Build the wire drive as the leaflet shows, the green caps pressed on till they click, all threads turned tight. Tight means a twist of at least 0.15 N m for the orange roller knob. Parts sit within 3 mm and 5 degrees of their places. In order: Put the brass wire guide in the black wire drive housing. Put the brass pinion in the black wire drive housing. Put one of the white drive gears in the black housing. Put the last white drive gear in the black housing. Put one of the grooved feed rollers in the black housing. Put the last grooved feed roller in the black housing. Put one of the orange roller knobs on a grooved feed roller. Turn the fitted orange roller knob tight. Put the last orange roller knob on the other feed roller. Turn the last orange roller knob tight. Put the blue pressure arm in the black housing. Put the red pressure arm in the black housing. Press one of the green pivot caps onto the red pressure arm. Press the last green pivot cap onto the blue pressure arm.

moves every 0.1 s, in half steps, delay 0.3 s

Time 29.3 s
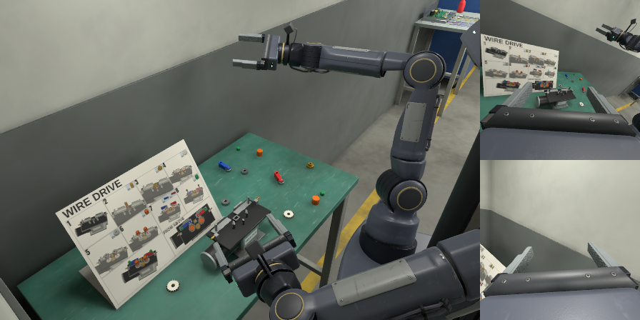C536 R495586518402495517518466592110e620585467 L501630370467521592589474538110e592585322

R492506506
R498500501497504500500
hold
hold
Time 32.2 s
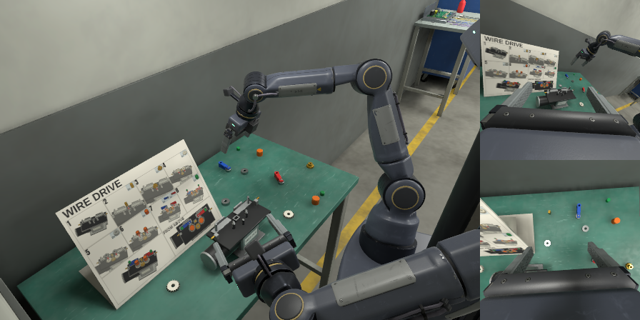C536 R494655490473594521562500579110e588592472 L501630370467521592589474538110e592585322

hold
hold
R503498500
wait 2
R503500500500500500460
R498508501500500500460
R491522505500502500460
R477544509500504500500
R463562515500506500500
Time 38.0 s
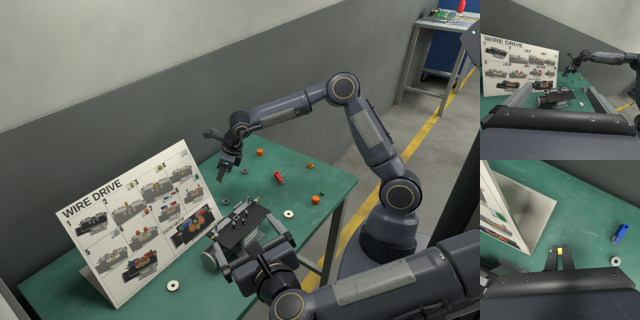C536 R479686483466594506515499599008e575605483 L501630370467521592589474538110e592585322

R536484391497432500500
R525492406497442500500
R515500422499452498500
R506504442500466500500
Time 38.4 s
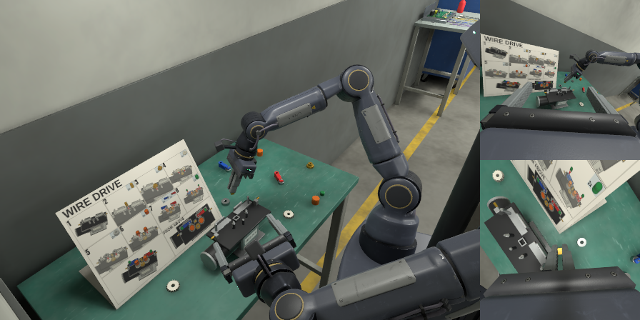C536 R491680458469594486458499591008e582602485 L501630370467521592589474538110e592585322

R502506456500474500500
R501510470500482500500
R500512484498490501500
R501514492498496501500
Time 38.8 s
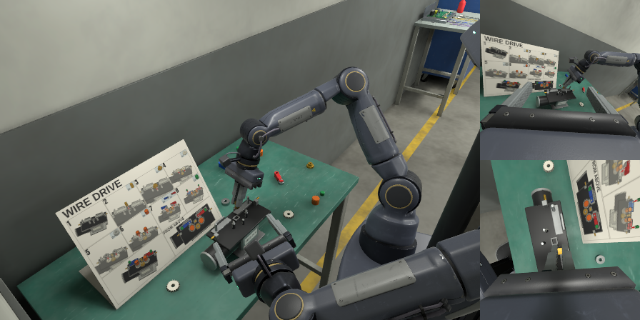C536 R495680443476594477431500572008e578604485 L501630370467521592589474538110e592585322

hold
hold
hold
hold
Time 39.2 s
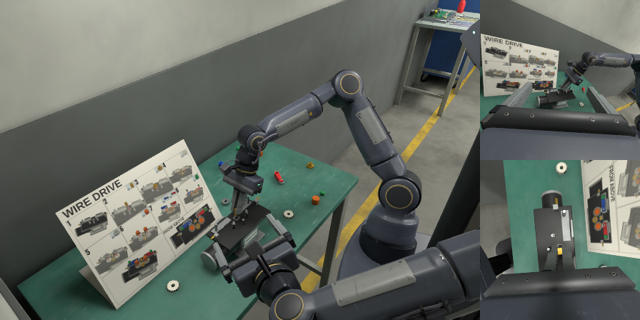C536 R495682437478594473423500564008e575606486 L501630370467521592589474538110e592585322

hold
R498500501
R496502501
R498504501
R502506499
R503510500
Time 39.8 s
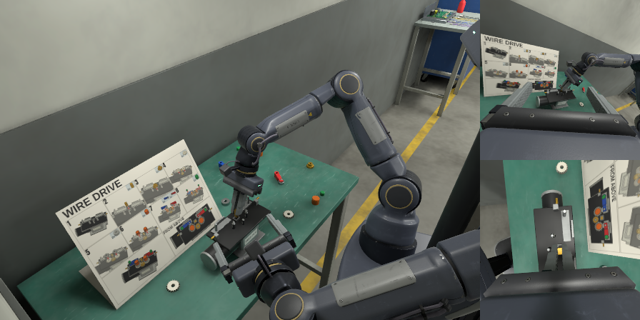C536 R494683437478594473423500564008e575606486 L501630370467521592589474538110e592585322

R503512500
R501512502
R501510502
R501506502
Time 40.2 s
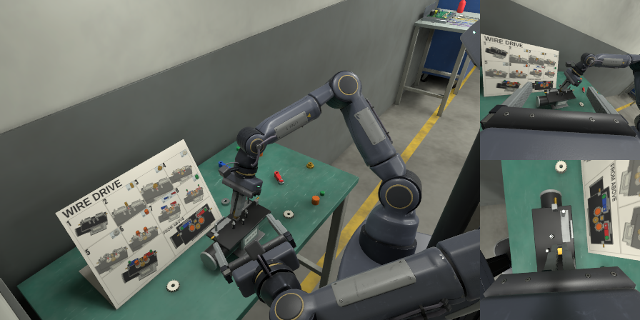C536 R494684437478594473423500564008e574607486 L501630370467521592589474538110e592585322

hold
hold
R500500500502500499510
R500500500502500499507
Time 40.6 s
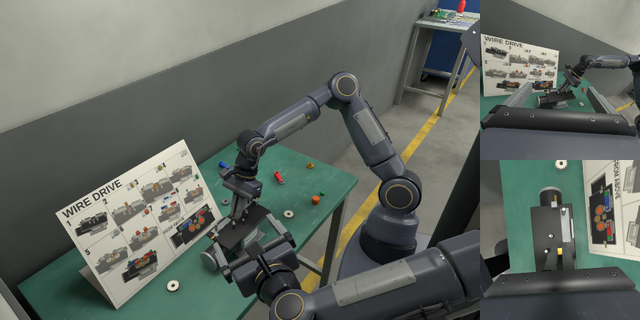C536 R494686437478594473423500564008e574608486 L501630370467521592589474538110e592585322

hold
R503500500
hold
hold
hold
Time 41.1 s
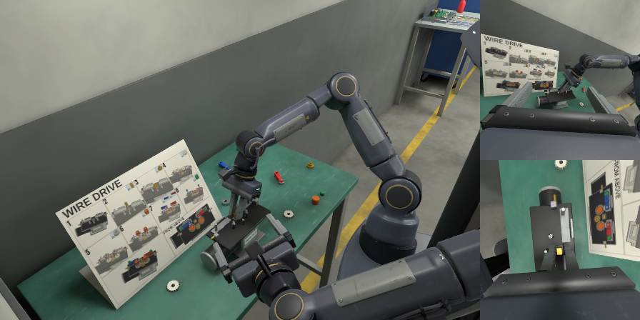C536 R494687437479594474423500564018e573608486 L501630370467521592589474538110e592585322

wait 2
R502488499
R501476502498500501519
R503464513498502501500
R509460529500506500500
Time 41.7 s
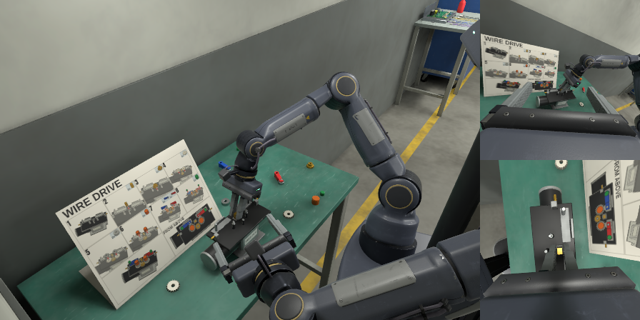C536 R494687437479594474423500564015e573608486 L501630370467521592589474538110e592585322

R515464555502516499500
R522474578502528499500e556472505
R530484603500542500500
R538492612500552500500
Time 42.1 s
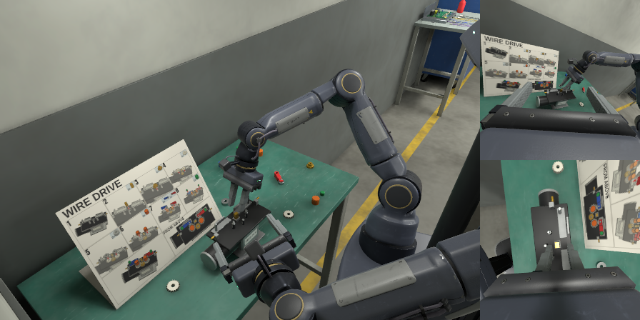C536 R494681440478594474424500565029e577606486 L501630370467521592589474538110e592585322

R544500620502562499500
R550506615502564499500
R557514617502570499500
R563518612500572497500
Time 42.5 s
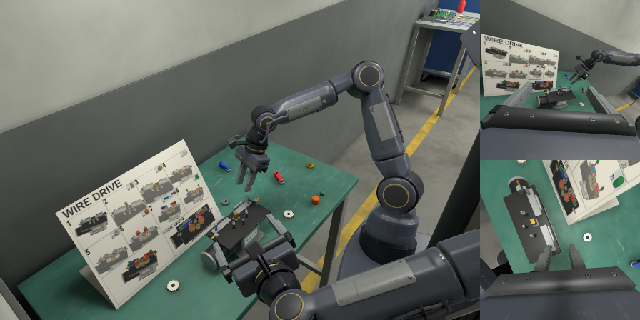C536 R501677462471594483449500586034e590600487 L501630370467521592589474538110e592585322

R569520606500574497500
R574522600500572497500
R583526597500574497500
R586528592500572497500
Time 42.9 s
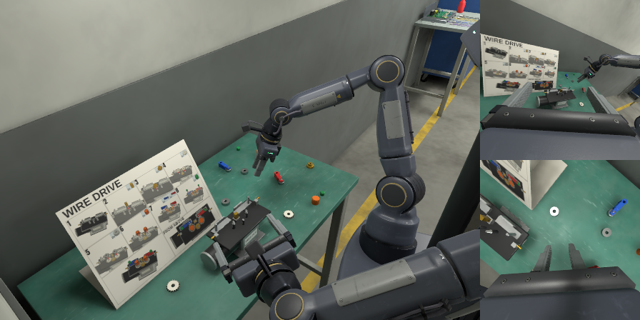C536 R511680483468595497491501600034e603595485 L501630370467521592589474538110e592585322

R592530587502570499500
R595532577502566499500
R602534573500564497500
R601534569499560498500
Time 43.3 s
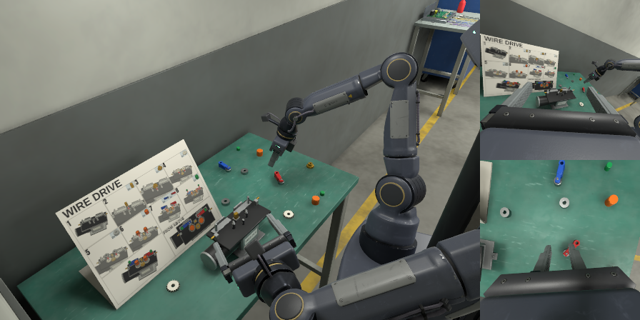C536 R529686506473595514547501588034e611591480 L501630370467521592589474538110e592585322

R599534560499554498500
R590532550499546498500
R575528539500532500500
R561526532500524500500
